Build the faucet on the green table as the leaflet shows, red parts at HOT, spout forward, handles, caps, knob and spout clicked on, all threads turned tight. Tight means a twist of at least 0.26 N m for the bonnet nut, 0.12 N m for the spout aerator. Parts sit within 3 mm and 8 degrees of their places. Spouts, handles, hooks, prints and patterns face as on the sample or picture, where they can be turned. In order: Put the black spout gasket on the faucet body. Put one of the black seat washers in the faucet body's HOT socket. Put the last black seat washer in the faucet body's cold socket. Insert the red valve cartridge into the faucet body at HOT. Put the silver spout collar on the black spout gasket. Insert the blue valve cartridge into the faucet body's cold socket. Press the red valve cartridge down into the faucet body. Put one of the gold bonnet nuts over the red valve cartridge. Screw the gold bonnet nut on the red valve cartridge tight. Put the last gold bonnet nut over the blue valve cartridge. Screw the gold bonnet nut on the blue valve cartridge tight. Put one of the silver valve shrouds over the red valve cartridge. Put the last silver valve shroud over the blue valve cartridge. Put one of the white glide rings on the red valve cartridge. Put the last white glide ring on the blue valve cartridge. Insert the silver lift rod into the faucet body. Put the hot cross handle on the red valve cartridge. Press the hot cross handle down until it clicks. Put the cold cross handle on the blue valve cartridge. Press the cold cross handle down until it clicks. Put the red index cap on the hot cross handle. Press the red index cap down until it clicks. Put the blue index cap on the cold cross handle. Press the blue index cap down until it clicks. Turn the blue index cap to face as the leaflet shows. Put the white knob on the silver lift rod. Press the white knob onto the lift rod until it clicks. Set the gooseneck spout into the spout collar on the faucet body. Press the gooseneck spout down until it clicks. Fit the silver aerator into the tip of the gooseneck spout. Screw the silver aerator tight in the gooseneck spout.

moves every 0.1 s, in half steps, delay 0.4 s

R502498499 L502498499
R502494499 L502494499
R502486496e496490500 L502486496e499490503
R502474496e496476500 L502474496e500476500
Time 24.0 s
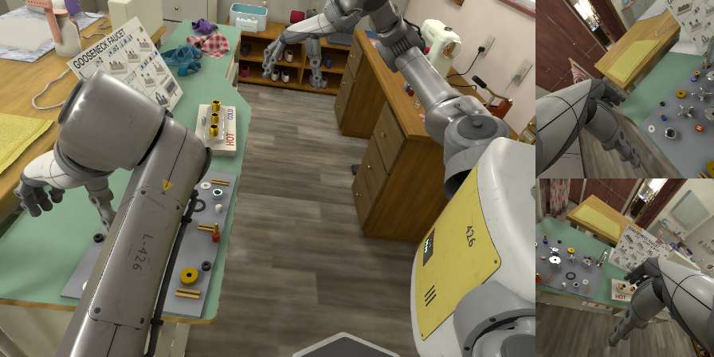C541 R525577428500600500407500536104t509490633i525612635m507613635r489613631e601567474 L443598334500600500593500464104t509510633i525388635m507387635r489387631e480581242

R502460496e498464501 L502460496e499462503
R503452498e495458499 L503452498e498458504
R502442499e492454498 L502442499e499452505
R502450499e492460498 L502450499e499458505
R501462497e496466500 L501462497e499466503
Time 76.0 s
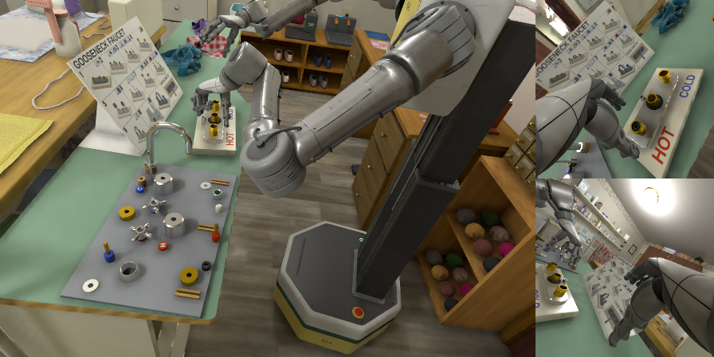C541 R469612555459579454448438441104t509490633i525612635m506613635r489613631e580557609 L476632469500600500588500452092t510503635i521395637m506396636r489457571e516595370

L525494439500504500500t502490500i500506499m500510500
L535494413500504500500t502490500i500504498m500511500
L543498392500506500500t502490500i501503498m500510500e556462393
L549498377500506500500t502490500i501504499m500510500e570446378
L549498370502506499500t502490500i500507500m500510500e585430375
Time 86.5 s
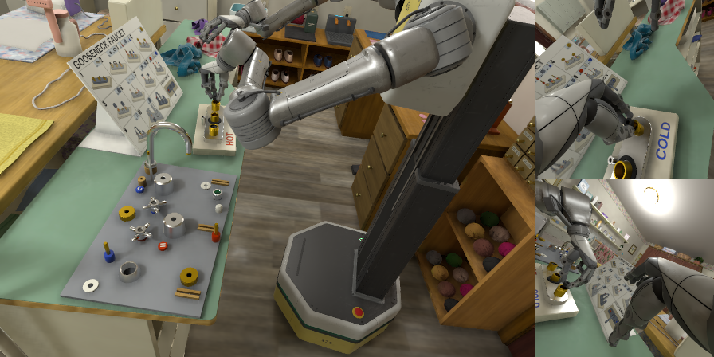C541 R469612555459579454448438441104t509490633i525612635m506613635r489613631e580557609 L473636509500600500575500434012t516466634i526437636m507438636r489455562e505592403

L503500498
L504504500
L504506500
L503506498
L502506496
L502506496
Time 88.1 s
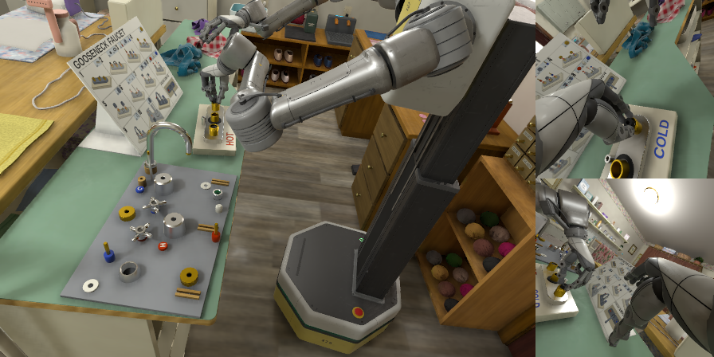C541 R469612555459579454448438441104t509490633i525612635m506613635r489613631e580557609 L473638508500600500575500434012t516467634i526437636m507439635r489455562e506594403

L501496497i500498500m500498500
L501484497t500503500i500497500m500496500
L502472499i500497500
L502478499t500501500i500496500m500496501r500501504e490482503
Lt500498500r500501506e492488502
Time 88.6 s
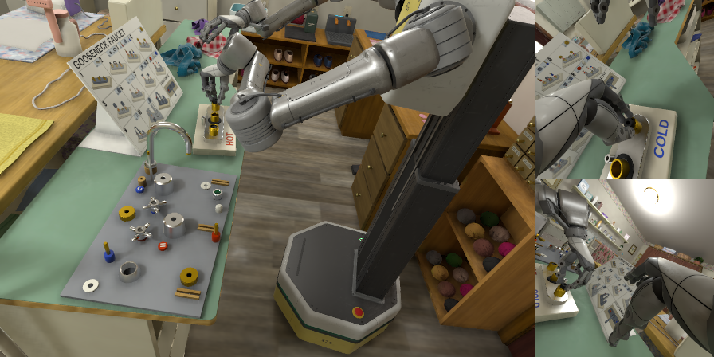C541 R469612555459579454448438441104t509490633i525612635m506613635r489613631e580557609 L473638508500600500575500434016t515469635i526436636m507437635r489455562e506594403

L501496497t501497500m500498500r500501506
Lr500501505
L503496494t500499500m500498500
L509496476500496500500t499504500i499496500m500495500
L516494456500492500500t499505500i499495500m500495500
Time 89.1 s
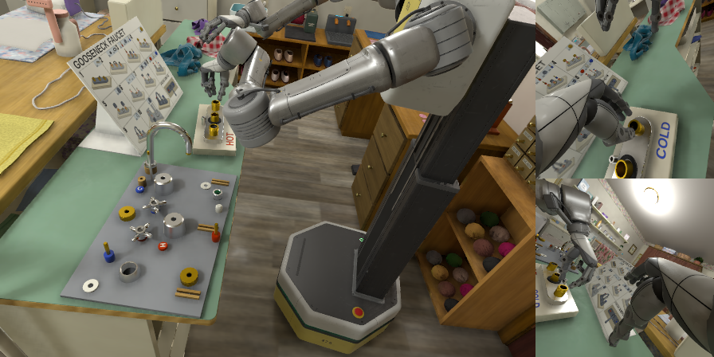C541 R469612555459579454448438441104t509490633i525612635m506613635r489613631e580557609 L473634508500600500575500434022t515470635i526431636m507432636r489456567e505591403

L526492434500486500500
L535494413500482500500
L542494393500478500500
L548494380499476498500e535510406
L548494375499474498500e541504403
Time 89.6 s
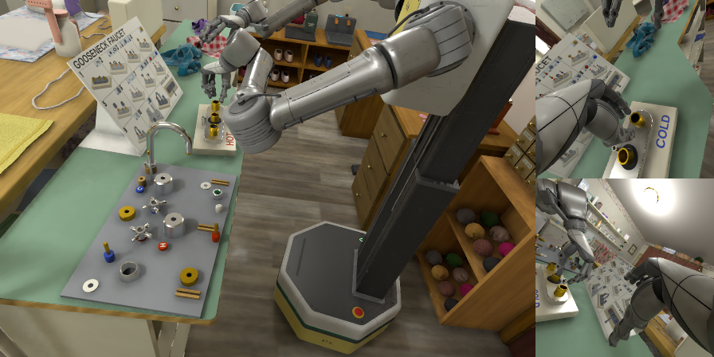C541 R469612555459579454448438441104t509490633i525612635m506613635r489613631e580557609 L475633502500600500578500437029t515472635i525427636m507427635r489457571e505592399

L547496373497474499500e545502402
L540498370497474499500e551496401
L536498371499474498500e556488398
L529498367499472498500e563478397
L522500367497472499500e565466397
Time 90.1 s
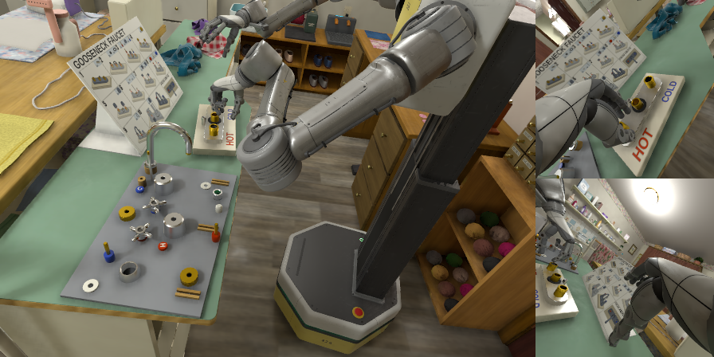C541 R469612555459579454448438441104t509490633i525612635m506613635r489613631e580556609 L487632472500600501590501456031t515473634i525426636m507426635r489457571e514596375

L514500365497474499500
L508502366499474498500
L501504366499474498500
L494504367497474499500e569416420
L489504370498472501500e564408431
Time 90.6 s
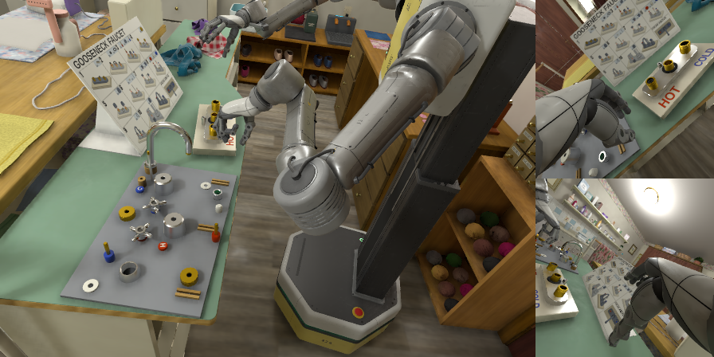C541 R469612555459579454448438441104t509490633i525612635m506613635r489613631e580557609 L494631437500600501598501479031t515473634i525426636m507426635r489457571e531591346

L487504369498472501500e558406445
L486504372498474501500e555404455
L485504379498476501500e544408468
L487504394498478501500
L491506417500482500500
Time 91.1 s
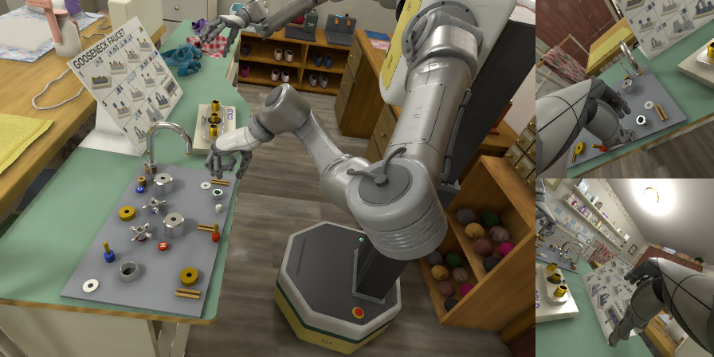C541 R469612555459579454448438441104t509490633i525612635m506613635r489613631e580557609 L493633401500600501600500504031t515473634i525426636m507426635r489457571e551571322

L495516447500490500500
L499524478
L501518495
hold
L502498499
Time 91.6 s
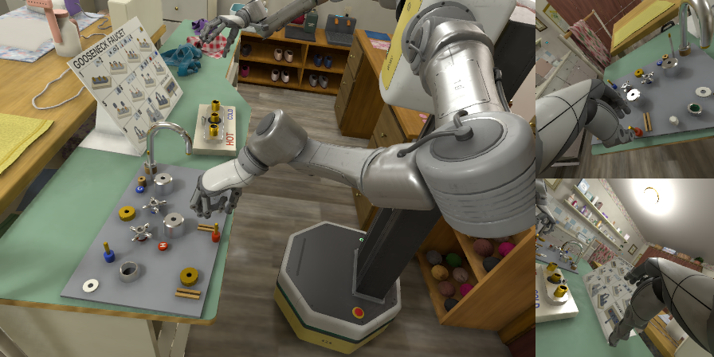C541 R469612555459579454448438441104t509490633i525612635m506613635r489613631e580557609 L489635373500600501597500524031t515473634i525426636m507426635r489457571e563547314

hold
L503500501
L504516500
L504536500
L504548500
L504550500
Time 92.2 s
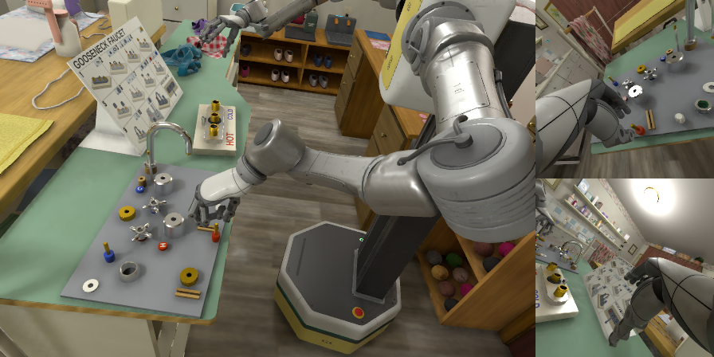C541 R469612555459579454448438441104t509490633i525612635m506613635r489613631e580557609 L488638372500600500597500524031t515473634i525426636m507426635r489457571e564549314

L504542500
L502528499498498501500
L502512499
L503502501500500500500
hold
